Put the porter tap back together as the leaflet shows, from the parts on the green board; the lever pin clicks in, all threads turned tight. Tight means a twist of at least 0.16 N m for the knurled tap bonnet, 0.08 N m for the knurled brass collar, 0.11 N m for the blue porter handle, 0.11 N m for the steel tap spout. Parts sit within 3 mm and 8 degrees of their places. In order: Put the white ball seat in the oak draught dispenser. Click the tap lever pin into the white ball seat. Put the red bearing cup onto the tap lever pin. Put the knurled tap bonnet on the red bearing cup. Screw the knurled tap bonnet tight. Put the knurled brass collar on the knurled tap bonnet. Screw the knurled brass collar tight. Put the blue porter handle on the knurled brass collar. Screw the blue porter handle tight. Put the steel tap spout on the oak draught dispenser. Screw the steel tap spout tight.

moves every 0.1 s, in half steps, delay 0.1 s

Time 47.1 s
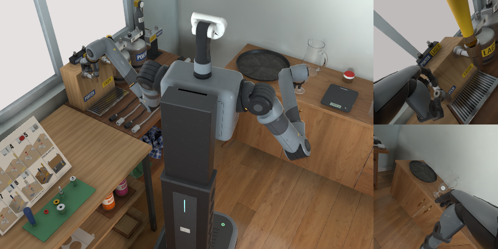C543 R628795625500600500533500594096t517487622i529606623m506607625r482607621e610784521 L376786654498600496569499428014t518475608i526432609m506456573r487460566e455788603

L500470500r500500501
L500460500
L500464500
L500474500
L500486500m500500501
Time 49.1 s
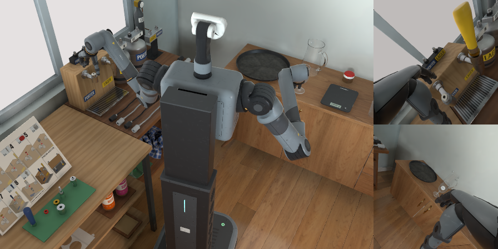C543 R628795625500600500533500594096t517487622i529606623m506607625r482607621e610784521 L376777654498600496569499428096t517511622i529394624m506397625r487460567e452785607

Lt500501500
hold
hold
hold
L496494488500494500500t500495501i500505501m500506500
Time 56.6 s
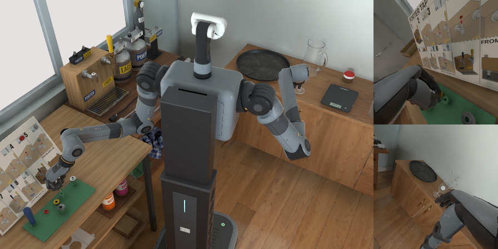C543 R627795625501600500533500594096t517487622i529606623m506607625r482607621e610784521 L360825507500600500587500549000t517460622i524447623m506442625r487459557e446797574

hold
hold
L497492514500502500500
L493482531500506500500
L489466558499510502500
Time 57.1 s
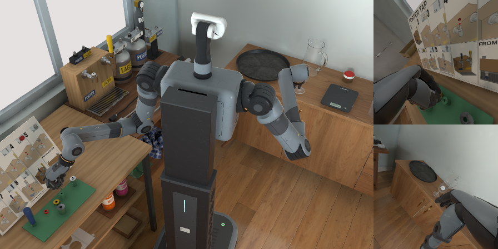C543 R627795625501600500533500594096t517487622i529606623m506607625r482607621e610784521 L359823510500600500588500548000t517460623i524447624m506442625r487458557e446796576

L489454583499516502500
L492446604499520502500
L495440613499522502500
L500438615499524502500e516488550
L506440617499526502500i500505498m500512493r500499500e511478568
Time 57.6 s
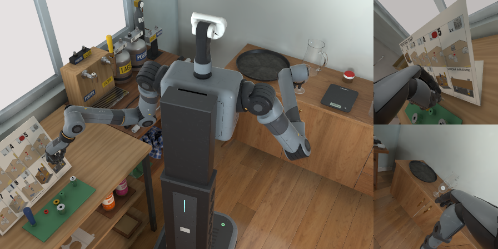C543 R628795625501600500533500594096t517487622i529606623m506607625r482607621e610784521 L357810535498600499594502533000t517460623i524447624m506442625r487458557e449795584

L510442619501526503500e511472574
L512446619501528503500e512468577
L512448619501532503500e514466571
L510448619501534503500e519472554
L509450620501536503500
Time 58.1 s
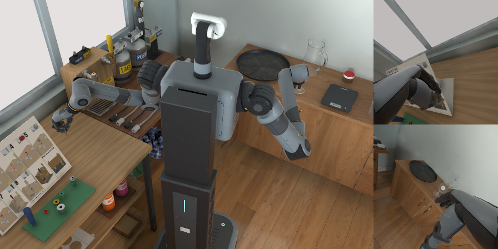C543 R628795625501600500533500594096t517487622i529606623m506607625r482607621e610784521 L359794568494600500600506506000t517460623i524448624m506442625r486457557e454788604

L508454622501536503500
L509454620501536503500
L511452621502538505500
L515452621503536503500
L522452619503532503500
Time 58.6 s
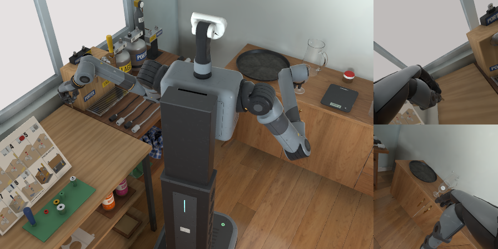C543 R627795625501600500533500594096t517487622i529606623m506607625r482607621e610784521 L362781601491600502595509472000t517460623i524448624m506442625r486457557e458783612

L528452617503530503500
L534458617503530503500
L538466618503528503500t500489496m500513493
L541476620504524501500
L540490611502522501500e528494506
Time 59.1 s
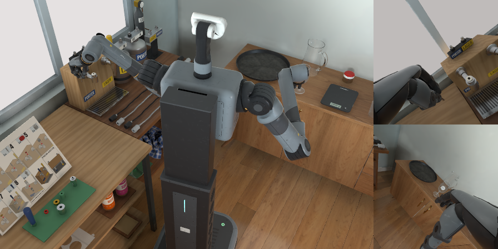C543 R627795625501600500533500594096t517487622i529606623m506607625r482607621e610784521 L371770634489599507584512447000t517460623i524448624m506442625r486457557e464777618

L539502597502518501500
L528508570502514501500
L516508542502508501500
L508506518
hold
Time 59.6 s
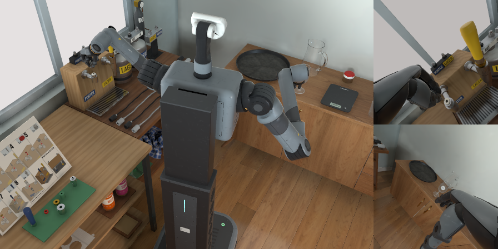C543 R628795625500600500533500594096t517487622i529606623m506607625r482607621e610784521 L379771654490599508576513437000t517460623i524448624m506442625r486457557e470776619

L498498499502500501500t500489496i500504499m500514492
hold
hold
hold
hold
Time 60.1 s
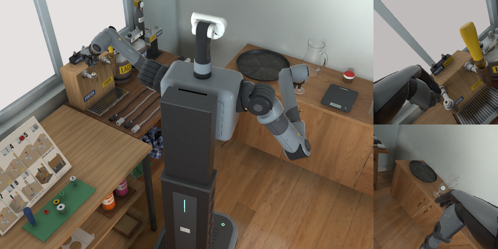C543 R628795625500600500533500594096t517487622i529606623m506607625r482607621e610784521 L379771654490599509576514437000t517461623i524448624m506442625r486457557e470776619

L503508499499500504500
L504514500498500506500
L504516501
L500516500499500502500
L500516500
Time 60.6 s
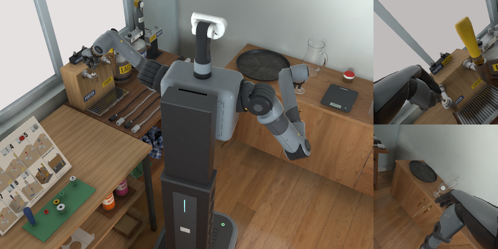C543 R628795625500600500533500594096t517487622i529606623m506607625r482607621e610784521 L379774654487599508576515437000t517461623i524448624m506442625r486457557e473778616

L500514500
L500508500
hold
hold
hold
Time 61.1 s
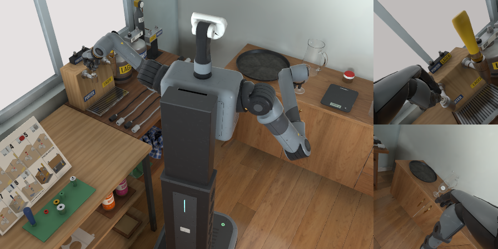C543 R628795625500600500533500594096t517487622i529606623m506607625r482607621e610784521 L379776655487599508576515437000t517461623i524448624m506442625r486457557e473779615

hold
hold
hold
L500506500t500483493i500506497m500517489
L498512499t501481492i500507497m500518489
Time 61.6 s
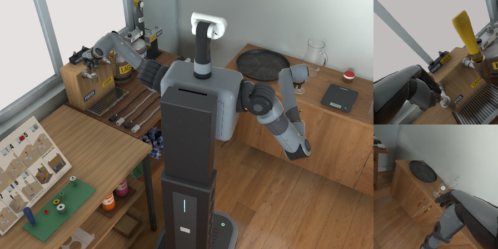C543 R628795625500600500533500594096t517487622i529606623m506607625r482607621e610784521 L379776655487599508576516437000t517460623i524448624m506442625r486457557e473779615

L498516499m500519489
L500518500
L500518500
L500518500
L500520500
